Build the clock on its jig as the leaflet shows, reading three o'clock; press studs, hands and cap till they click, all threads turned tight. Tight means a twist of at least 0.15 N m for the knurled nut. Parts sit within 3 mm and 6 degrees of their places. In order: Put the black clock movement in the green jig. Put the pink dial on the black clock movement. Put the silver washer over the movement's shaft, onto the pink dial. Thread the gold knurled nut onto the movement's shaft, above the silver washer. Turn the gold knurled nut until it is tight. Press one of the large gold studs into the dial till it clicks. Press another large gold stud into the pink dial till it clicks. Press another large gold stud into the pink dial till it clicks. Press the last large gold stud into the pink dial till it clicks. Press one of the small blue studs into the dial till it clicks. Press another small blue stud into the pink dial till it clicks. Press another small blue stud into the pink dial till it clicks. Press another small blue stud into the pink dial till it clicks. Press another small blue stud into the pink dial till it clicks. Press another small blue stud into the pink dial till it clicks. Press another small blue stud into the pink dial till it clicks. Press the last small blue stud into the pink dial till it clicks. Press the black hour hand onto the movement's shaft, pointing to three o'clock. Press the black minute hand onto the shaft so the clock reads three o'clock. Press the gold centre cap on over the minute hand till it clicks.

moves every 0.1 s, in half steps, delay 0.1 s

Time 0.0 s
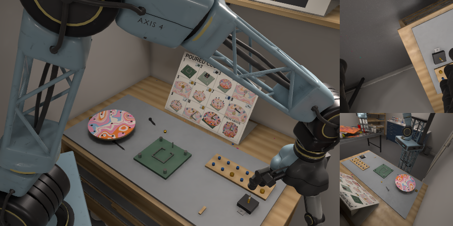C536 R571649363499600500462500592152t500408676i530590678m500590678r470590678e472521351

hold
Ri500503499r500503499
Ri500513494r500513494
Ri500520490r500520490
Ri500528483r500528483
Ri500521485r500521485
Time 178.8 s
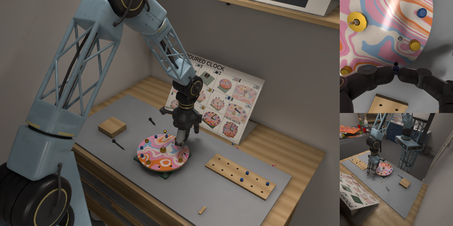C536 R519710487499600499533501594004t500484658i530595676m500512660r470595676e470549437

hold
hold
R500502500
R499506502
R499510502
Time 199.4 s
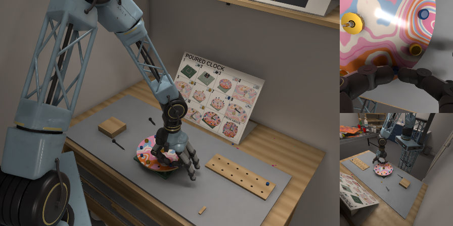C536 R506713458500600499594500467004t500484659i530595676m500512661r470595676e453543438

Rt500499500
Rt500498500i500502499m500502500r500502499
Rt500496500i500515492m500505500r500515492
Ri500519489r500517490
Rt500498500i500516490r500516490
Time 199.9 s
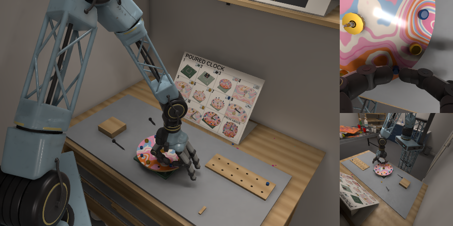C536 R506713458500600499594500467008t500483658i530599675m500514661r470599674e453543438

Ri500514490r500514490
R499498497i500512491r500513490
R501486498
R506474499i500504496
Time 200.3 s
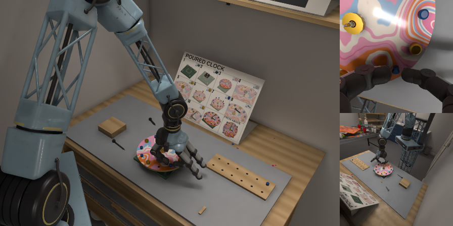C536 R506713458500600499594500467013t500481658i530621661m500517661r470620661e453543438

R521472497500504500500r500502498
R544480491500510500500i500503497
R574490487500514500500i500505496r500501499
R593496483500518500500
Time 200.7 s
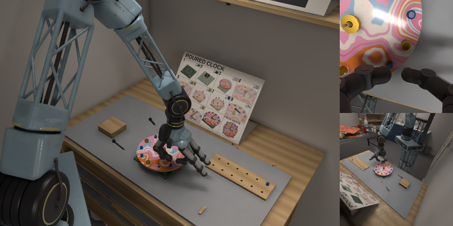C536 R510708457500600499593500464014t500480658i530621660m500517661r470624658e452541436

R603498480500520500500i500503497
R604500481500520500500e552532516
R604500481500520500500e552534516
R604500481500520500500e553536514
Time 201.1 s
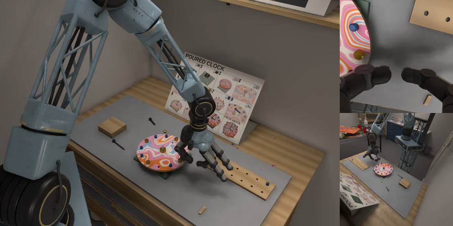C536 R530707454499600499587500451014t500480658i530625657m500517661r470624657e463546438

R604500481501520498500
R604500481501520498500
R603500483501520498500
R604500481501520498500
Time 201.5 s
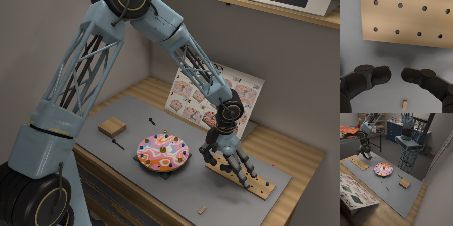C536 R552708450499600499579500439014t500480658i530625657m500518661r470624657e474554440

R604498481501520498500
R604500481501520498500
R604502481500520500500
R602508481500520500500e558558503
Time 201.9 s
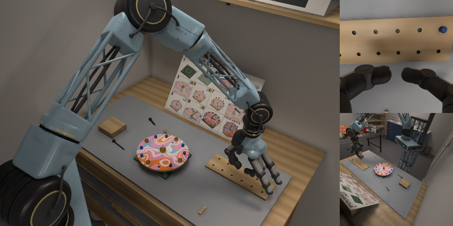C536 R574707447499600499570500428014t500480658i530625656m500518661r470624657e487563441

R593522483499518497500
R577534486499514497500
R549538492501510498500
R525534495
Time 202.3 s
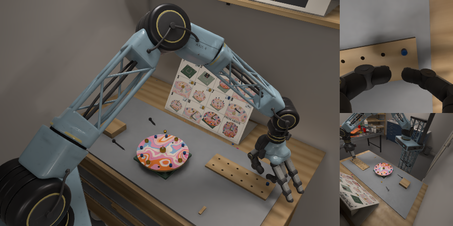C536 R593712443499600498560500420014t500480658i530625656m500518661r470624657e499575441

R506522499
hold
hold
hold
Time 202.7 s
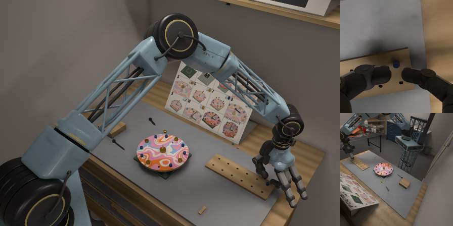C536 R596717443499600499558500419014t500480658i530625656m500518661r470624657e503580441

R500510500
R503520499
R503522499
R500516500
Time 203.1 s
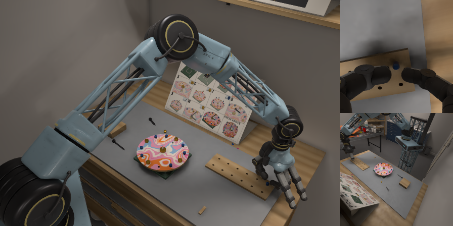C536 R596718442499600499558500419014t500480658i530625656m500518661r470624657e503581441

R499508502
hold
hold
hold
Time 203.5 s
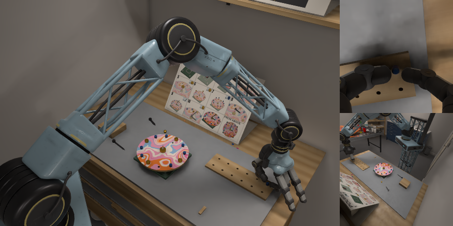C536 R596721443499600499558500419014t500480658i530625656m500518661r470624657e504582441

Rt500502500m500498500
Rt500505500m500494500
hold
Rt500505499m500494499
Rt500504499m500494499
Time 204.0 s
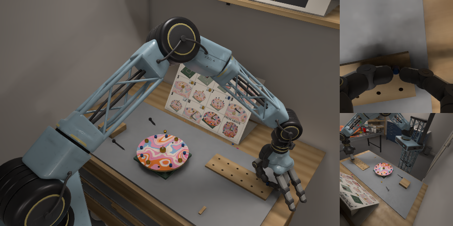C536 R596721443499600499558500419005t500484658i530625656m500513661r470624657e504582441

Rt500501499i500499501m500496498
Rt500505496i500494505m500489493r500495505
Rt500509493i500493506m500483488r500493506
R498498499t500511493i500493506m500481488r500493506
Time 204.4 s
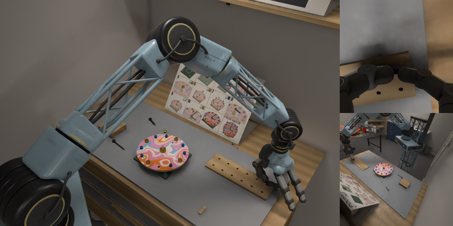C536 R596721443499600499558500419004t500484658i530622659m500512661r470622659e504582441

R498486499t500512492i500492506r500492506
R497470501i500492506r500492506
R489450502500502500500i500492506m500481488r500492506
R472440503i500492505r500492505
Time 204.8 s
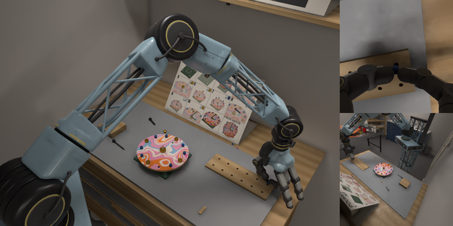C536 R596717443500600499558500419004t500484658i530613667m500512660r470613667e503580441

R442442507i500492505r500492505e442442507
R417452512500502500500i500492504r500494504e429438513
R401470515i500492504r500494504e425442512
R395484514499502502500
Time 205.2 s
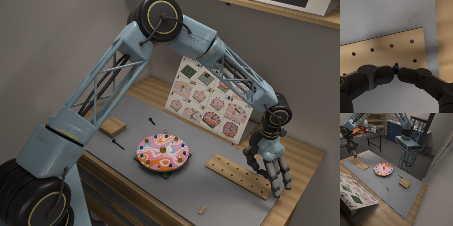C536 R583706445500600500557500418004t500484658i530603672m500512660r470604672e492568441

R393494512499502502500i500493503r500499500
R393498515499502502500
R393500515499504502500
R393500515r500497501
